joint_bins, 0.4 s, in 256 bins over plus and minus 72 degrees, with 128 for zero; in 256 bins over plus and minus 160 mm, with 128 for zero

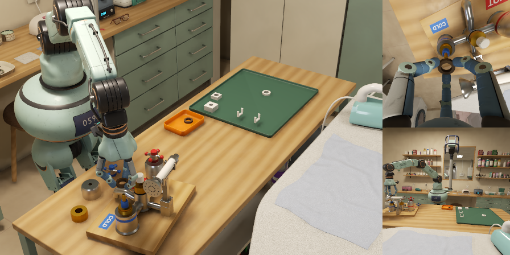R joints 30 52 54 3 70 -82, 574 -332 185, 1 0 -100, 62 78 1, 27, tips 0 -22 146, 19 11 146, -18 11 146. Torso joints 317. Base. Camera 1333 -1040 996, -51 67 -54, 81 59 -2

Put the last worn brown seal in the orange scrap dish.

124 113 143 127 128 146 23 128 128 128 128 128 128 128 128 128 128 128 128 128
